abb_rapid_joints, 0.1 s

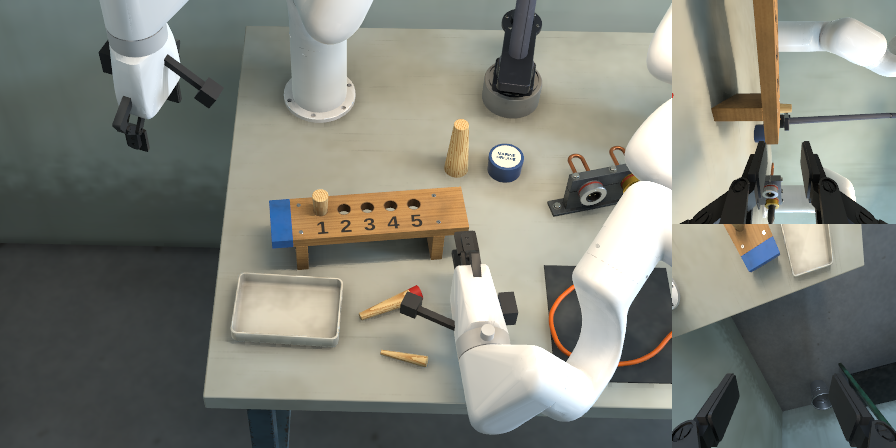R joints -62 -21 33 122 12 76 -113, 420 -484 301, 0 0 -100, 98 -18 0, 89. L joints 18 82 14 42 45 127 -42, 416 -36 88, -96 -27 0, 0 1 100, 36. Camera 1402 -33 1436, -59 -12 -80, -19 98 -1
T_ROB_R: MoveAbsJ [-62.3,-20.9,33.3,122.1,11.7,75.8,-113.2], vmax, fine, tool0;
T_ROB_R: g_MoveTo 89.0;
T_ROB_L: MoveAbsJ [17.9,81.9,14.1,41.7,45.3,126.8,-42.2], vmax, fine, tool0;
T_ROB_L: g_MoveTo 36.1;

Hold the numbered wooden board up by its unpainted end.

T_ROB_L: MoveAbsJ [18.0,83.0,14.0,41.0,45.1,126.7,-42.1], vmax, fine, tool0;
